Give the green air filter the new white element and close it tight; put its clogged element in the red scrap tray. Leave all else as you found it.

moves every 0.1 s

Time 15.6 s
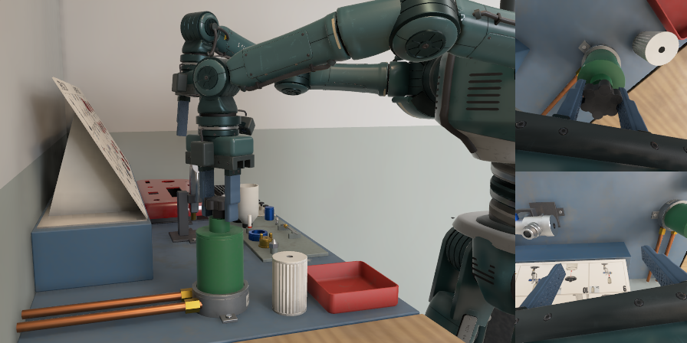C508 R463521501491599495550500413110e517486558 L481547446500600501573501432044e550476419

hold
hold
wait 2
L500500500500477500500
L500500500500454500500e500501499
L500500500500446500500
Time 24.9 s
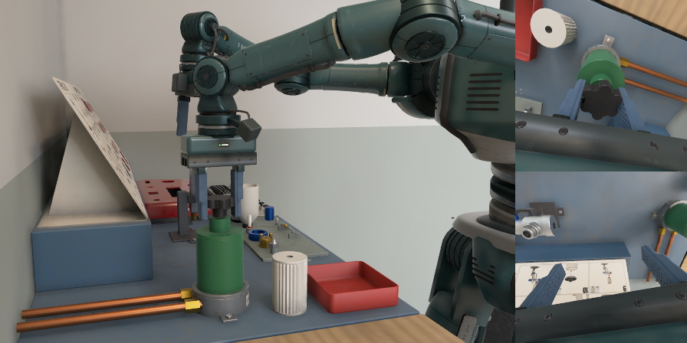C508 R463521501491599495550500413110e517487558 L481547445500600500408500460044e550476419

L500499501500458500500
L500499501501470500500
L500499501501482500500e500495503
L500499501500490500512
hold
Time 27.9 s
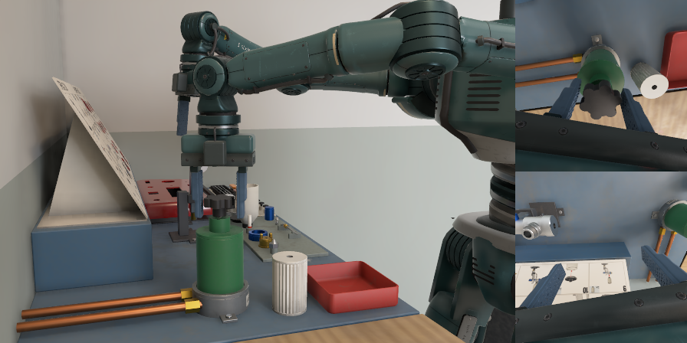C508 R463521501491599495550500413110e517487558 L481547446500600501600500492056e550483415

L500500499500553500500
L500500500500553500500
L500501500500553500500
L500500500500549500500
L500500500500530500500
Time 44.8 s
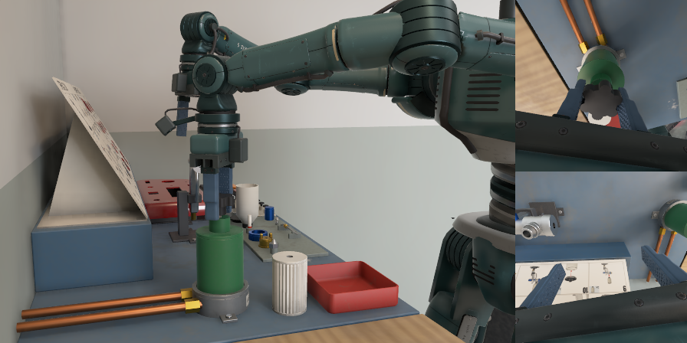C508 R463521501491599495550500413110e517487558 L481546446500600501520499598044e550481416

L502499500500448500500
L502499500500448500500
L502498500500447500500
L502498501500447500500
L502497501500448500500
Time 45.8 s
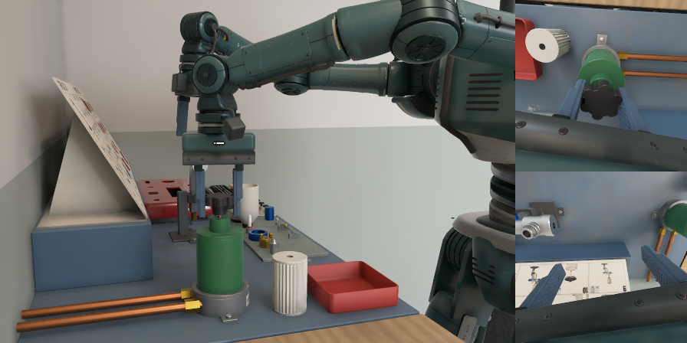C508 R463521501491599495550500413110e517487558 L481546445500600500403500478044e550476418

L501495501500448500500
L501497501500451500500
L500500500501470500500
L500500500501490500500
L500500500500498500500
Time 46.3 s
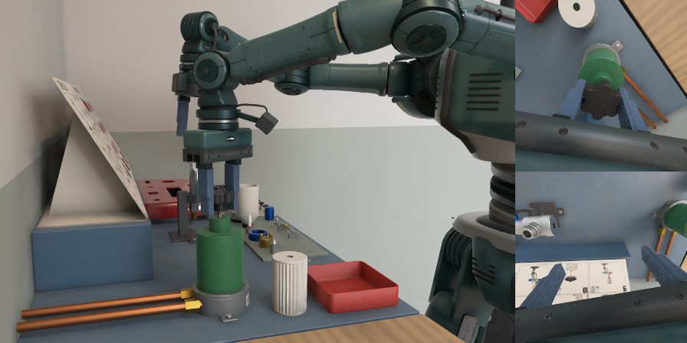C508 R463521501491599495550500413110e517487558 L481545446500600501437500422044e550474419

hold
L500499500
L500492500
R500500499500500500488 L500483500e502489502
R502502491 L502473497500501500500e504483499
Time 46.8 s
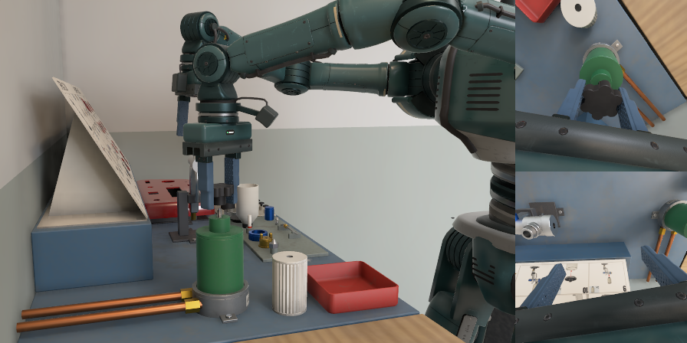C508 R463521501491599495550500413105e517486558 L481541446500600501438500422045e551472419

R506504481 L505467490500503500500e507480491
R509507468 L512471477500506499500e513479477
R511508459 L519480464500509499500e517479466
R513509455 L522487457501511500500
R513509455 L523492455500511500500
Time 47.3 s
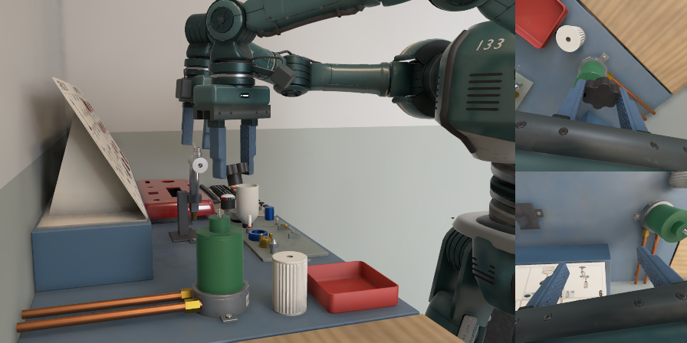C508 R468525484491599495550500413098e516488547 L489528431499600501428500431044e559461405

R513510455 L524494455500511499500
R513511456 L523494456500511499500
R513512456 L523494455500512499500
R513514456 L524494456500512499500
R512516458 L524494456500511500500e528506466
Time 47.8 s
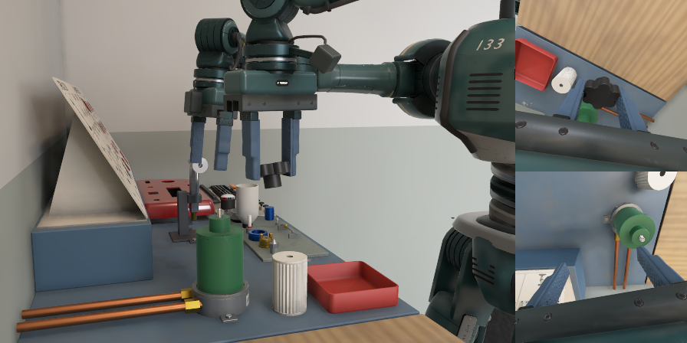C508 R476530462491599495550500413098e518489527 L501525409500600501416501446044e574458386

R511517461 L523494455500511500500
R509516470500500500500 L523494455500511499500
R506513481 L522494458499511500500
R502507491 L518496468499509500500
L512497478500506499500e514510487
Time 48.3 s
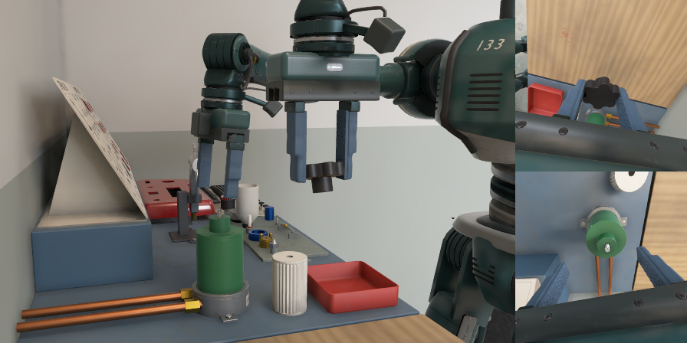C508 R481538445491600495550500413098e522491514 L515522384500600501406500467044e589461372

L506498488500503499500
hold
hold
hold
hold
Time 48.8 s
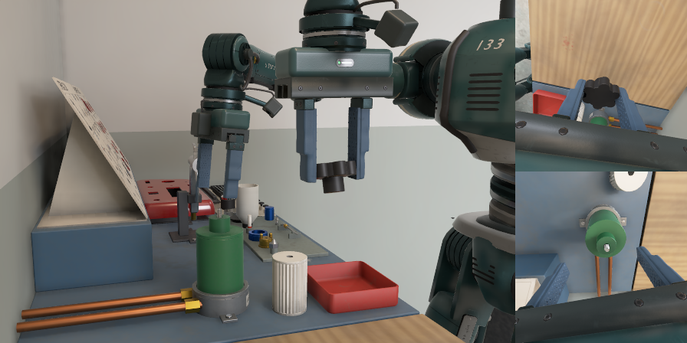C508 R481538445491599495550500413098e522491514 L516521381500600501405501469044e590463370

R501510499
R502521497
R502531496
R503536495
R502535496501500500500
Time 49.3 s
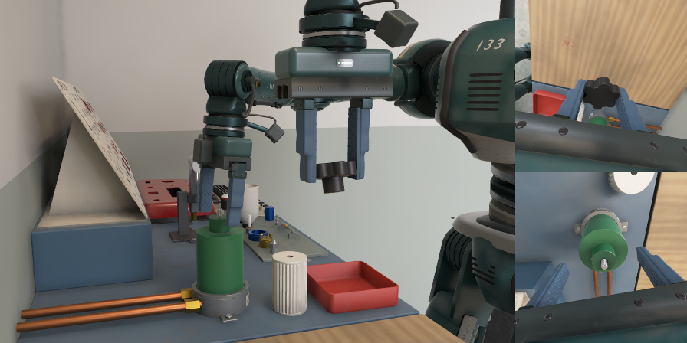C508 R482549444491600495550500413098e523498513 L516521381500600501405501469044e590463370

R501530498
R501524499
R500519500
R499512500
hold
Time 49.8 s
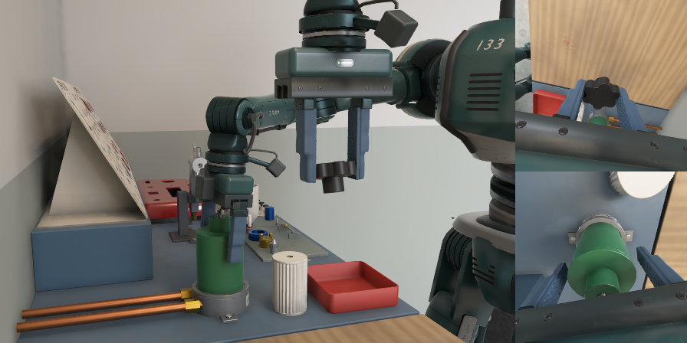C508 R482563443492600496550501413098e525503510 L516521381500600501405501469044e590463370

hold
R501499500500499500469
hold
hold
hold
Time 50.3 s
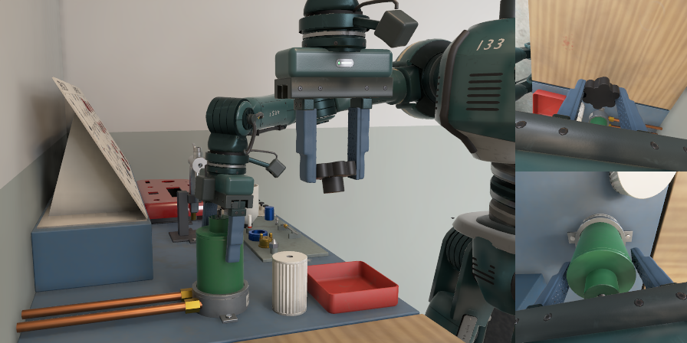C508 R482563443491600496551501414078e525503511 L516521381500600501405501469044e590463370

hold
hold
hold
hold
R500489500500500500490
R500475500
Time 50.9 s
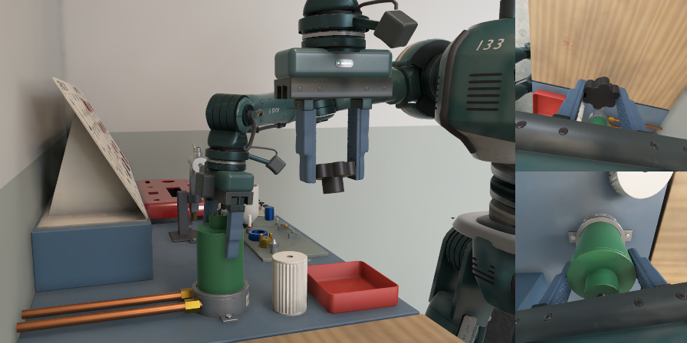C508 R482560443492600496551501414074e525503511 L516521381501600501405501469044e590463370

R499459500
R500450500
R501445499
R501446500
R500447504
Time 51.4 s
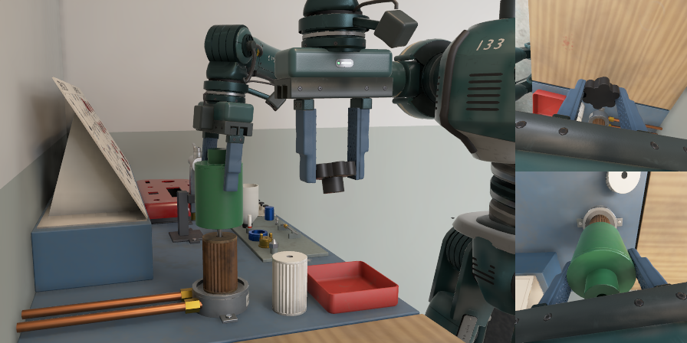C508 R482533443491600496551501414074e523489511 L516521381500600501405501469044e590463370

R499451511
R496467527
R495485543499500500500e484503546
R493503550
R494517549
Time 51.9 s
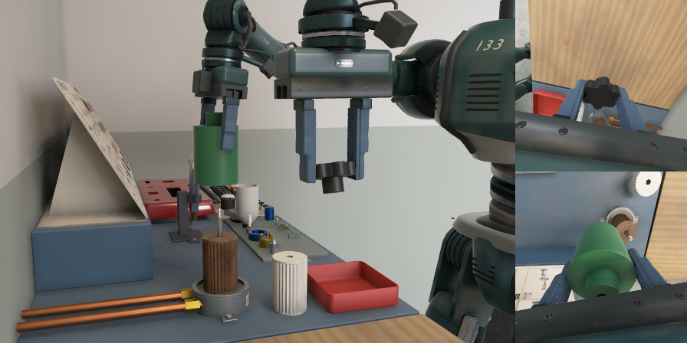C508 R479523462491599495551500414074e518485528 L516521382500600501405501469044e590463370

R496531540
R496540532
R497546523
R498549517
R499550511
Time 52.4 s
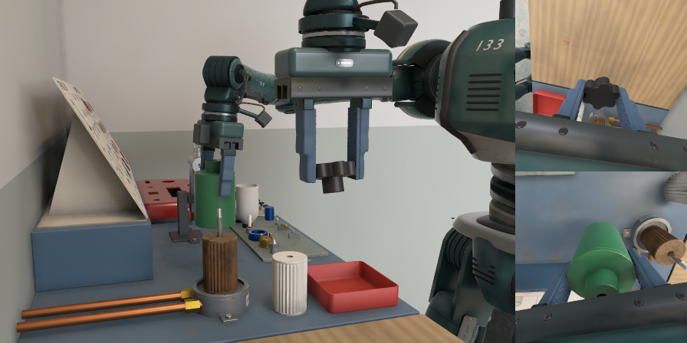C508 R477547476491600495551500414074e516498546 L516521381500600501405501469044e590463370

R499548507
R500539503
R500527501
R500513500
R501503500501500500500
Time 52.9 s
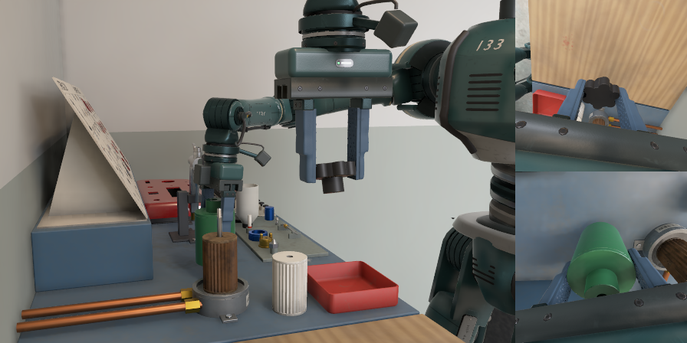C508 R477563478492600495551500414074e518507547 L516521381500600501405501469044e590463370

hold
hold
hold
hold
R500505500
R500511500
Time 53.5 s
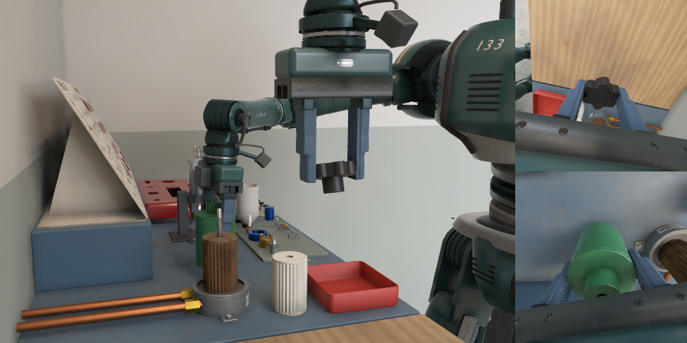C508 R477564478492600496551501414074e518507547 L516521381500600501405501469044e590463370

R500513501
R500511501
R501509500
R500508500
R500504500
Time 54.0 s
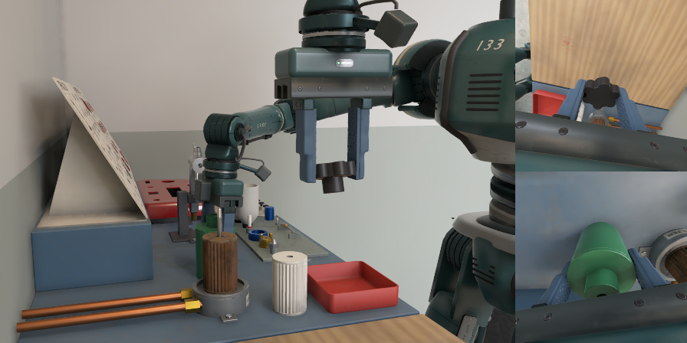C508 R477571478492600496551501414074e518510546 L516521381500600501405501469044e590463370

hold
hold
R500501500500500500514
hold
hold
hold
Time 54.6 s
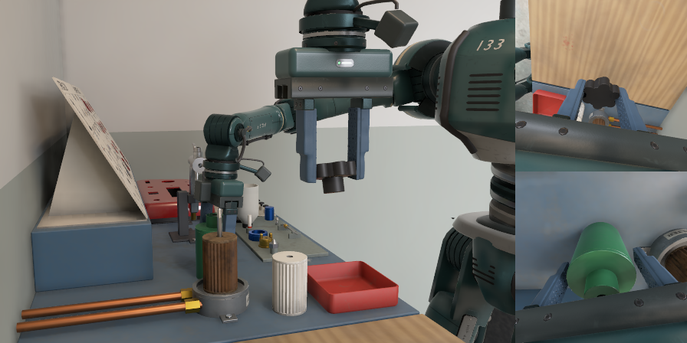C508 R477571478492600496551501414088e518510546 L516521381500600501405501469044e590463370

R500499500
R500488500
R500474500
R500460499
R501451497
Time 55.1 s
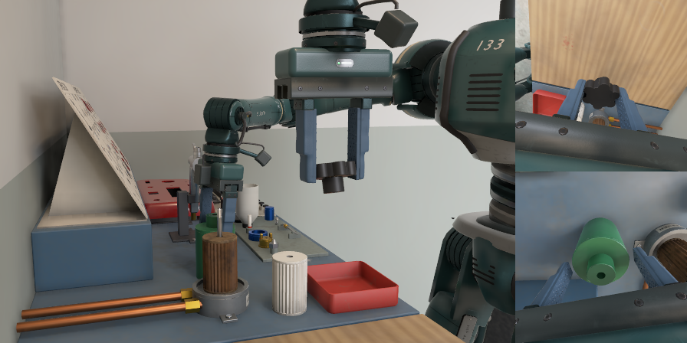C508 R477560478491600496551501414088e517505547 L516521381500600501405501469044e590463370

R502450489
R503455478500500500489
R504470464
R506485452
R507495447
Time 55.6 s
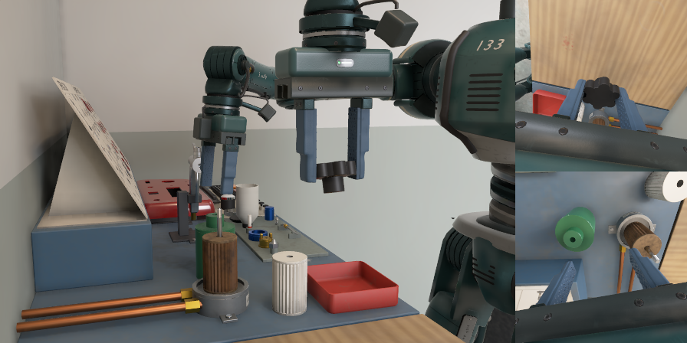C508 R479541465491600496551501414077e517495532 L516521381500600500405501469044e590463370

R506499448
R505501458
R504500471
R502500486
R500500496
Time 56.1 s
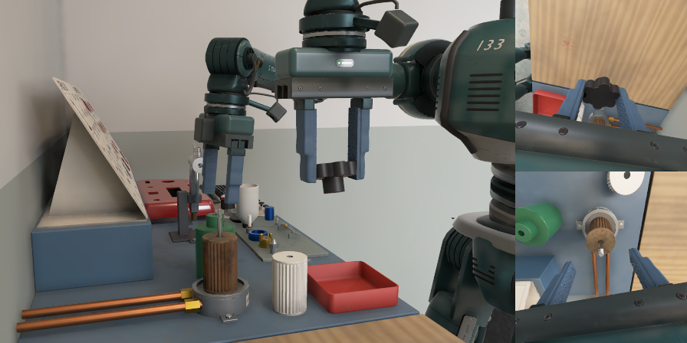C508 R482540443491600496551501414077e523492512 L516521381500600501405501469044e590463370

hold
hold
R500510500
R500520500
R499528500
